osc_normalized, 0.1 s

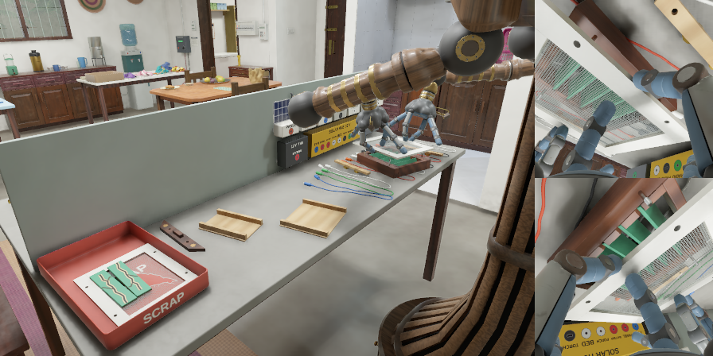R 483 -345 913, 9 42 -90, 20 88 43, 13, tips 0 -16 179, 146 0 158, 0 16 179, -146 0 158. L 525 -155 914, -8 -31 -95, 20 93 -32, 36, tips 0 28 179, 146 0 157, 0 -28 178, -145 0 159. Base. Camera -245 1143 1397, 69 -61 -39, -67 -74 -3

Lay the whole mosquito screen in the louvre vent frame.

[-0.003, -0.037, -0.012, 0.000, 0.000, 0.000, 1.00, 0.000, 0.000, 0.000, 0.000, 0.000, 0.000, 0.000, 0.000, 0.000, 0.000, 0.000, 0.000, 0.004, -0.036, -0.016, 0.000, 0.000, 0.000, 0.78, 0.000, 0.000, 0.000, 0.000, 0.000, 0.000, 0.000, 0.000, 0.000, 0.000, 0.000, 0.000, 0.000, 0.000, 0.000]
